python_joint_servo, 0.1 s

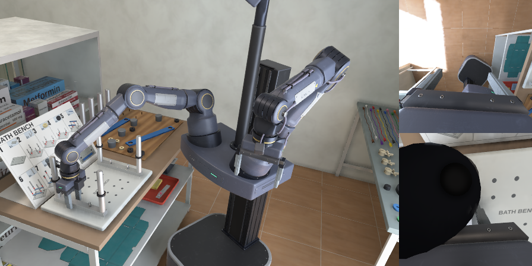R joints -1 76 -8 43 -14 61 65, 662 -200 760, 0 0 -100, -86 -51 0, 42. L joints -9 -12 -19 112 -24 76 21, 299 348 1065, 0 0 -100, 43 -90 0, 110. Torso joints 502. Base. Camera 966 808 1618, -60 -65 -47, -76 64 8
right.servo_j([-0.011, 1.321, -0.137, 0.755, -0.247, 1.072, 1.131])
right.gripper.move(0.042)
left.servo_j([-0.156, -0.201, -0.323, 1.956, -0.423, 1.335, 0.371])
left.gripper.move(0.110)
torso.move(0.502)
base.move(0.000, 0.000, 0.000)

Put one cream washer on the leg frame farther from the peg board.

right.servo_j([-0.018, 1.299, -0.137, 0.769, -0.246, 1.082, 1.132])
